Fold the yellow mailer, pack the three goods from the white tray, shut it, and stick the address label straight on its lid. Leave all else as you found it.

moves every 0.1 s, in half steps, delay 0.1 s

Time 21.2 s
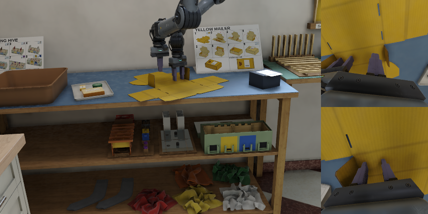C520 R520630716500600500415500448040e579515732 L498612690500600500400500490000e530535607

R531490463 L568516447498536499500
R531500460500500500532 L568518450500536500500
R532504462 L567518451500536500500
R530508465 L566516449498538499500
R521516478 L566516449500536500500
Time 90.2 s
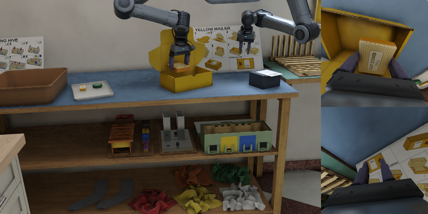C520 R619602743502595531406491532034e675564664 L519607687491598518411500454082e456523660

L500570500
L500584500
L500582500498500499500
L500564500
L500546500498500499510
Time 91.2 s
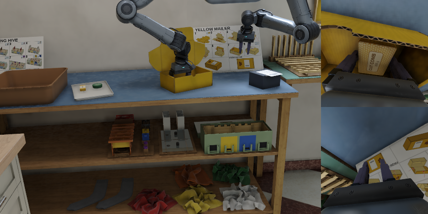C520 R619602743502595531406491532034e675564664 L519632687490598518411500454091e457529665

hold
hold
L500456500
L500412500
L495398496
L488406490495500503500
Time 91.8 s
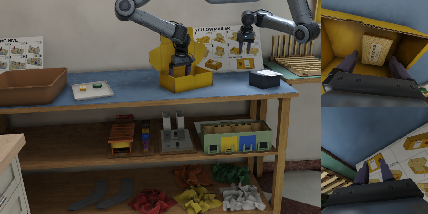C520 R619602743502595531406491532034e675564664 L519616687490598518411500454091e455525663

L462436468485500511500e499470470
L434468448478502520500e493466474
L418486436474502522500e480460502
L415494439475502518497
L416498454481502513497
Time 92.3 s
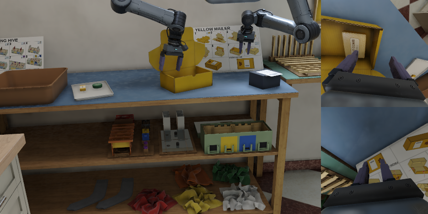C520 R619602743502595531406492532034e676564664 L502607674476597499412478457091e450513664

L423498464486504507497
L423500467489504501497
L415498468490504499497
L408498470490504497500e493414611
L407500474491504495497
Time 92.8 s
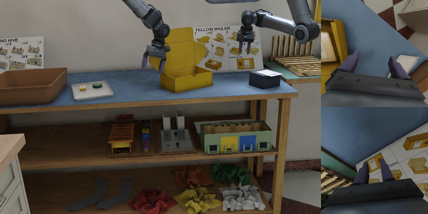C520 R619602743502595531406491532034e676564664 L478607665473596491411472464085e440489697

L402502486491504495500
L404506503495504493497
L405510523499504492500
L406512531502504491497
L408512538505504491500
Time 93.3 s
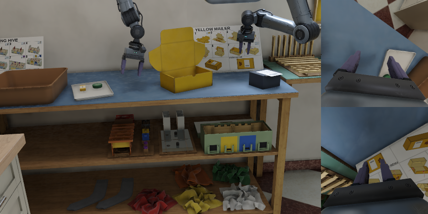C520 R619602743502595531406491532034e675564664 L451609668478597489408476468076e443476710

L410514536505504491497
L408514538503504490500
L408512538502504491497
L408512538504504493500
L410514536504504493497e497514495
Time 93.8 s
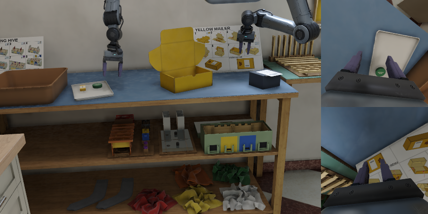C520 R619602743502595531406491532034e675564664 L425612679487599493405486471070e444474711

L408514538505504491500
L408512538505504491497
L408512538504504493500
L410514536504504493496
L411514538504504493500
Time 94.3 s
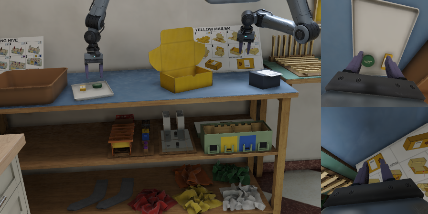C520 R619602743502595531406491532034e675564664 L399616690495600497404495474060e441482705

L412512536504504493500
L426508529504502495500
L457504517
L485502506500502500500
hold
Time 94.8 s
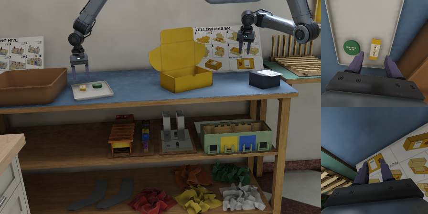C520 R619602743502595531406491532034e675564664 L384618696500600500403500476060e441492697

hold
hold
L500520500
L501542498
L504552495
L503548497502500501497
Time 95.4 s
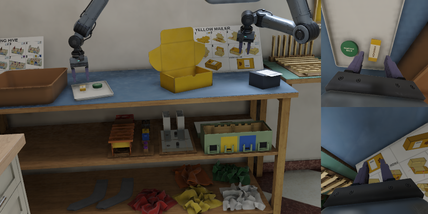C520 R619602743502595531406492532034e675564664 L384624696500600500403500476060e442501692

L500538500502500501497
L500526500
L502514501
hold
L498500499500500500497
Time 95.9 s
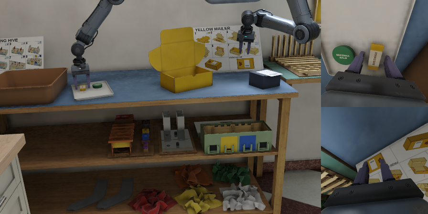C520 R619602743502595531406491532034e675564664 L385632696500600500403500476057e443509690

hold
L500500500500500500497
hold
L500498500500500500497
hold
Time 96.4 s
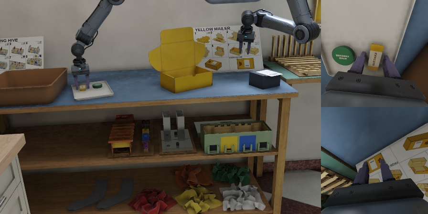C520 R619602743502595531406491532034e675564664 L385632695500600500403500476048e443509690

L500500500500500500497
hold
L500500500500500500497
hold
L500500500500500500497
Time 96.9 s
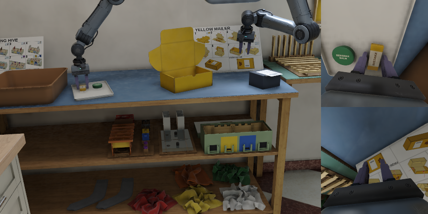C520 R619602743502595531406491532034e675564664 L385632695500600500403500476042e443509690

hold
L500500500500500500497
hold
L500500500500500500497
hold
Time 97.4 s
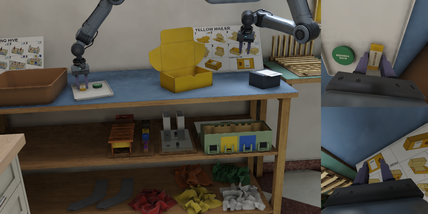C520 R619602743502595531406491532034e675564664 L385632695500600500403500476033e443509690

L501486498500502500497
L507456498
L514434496499504502497
Re498500499 L543442486496512502500e491404558
L576462472495518503497
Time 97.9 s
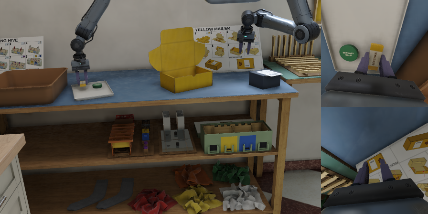C520 R619602743502595531406491532034e675564664 L387622694498600499402498480032e441490698

L590476464493520505497
L594482459493522505497
L593484463493522505497
L593486463492522506497
L593488463492524506497
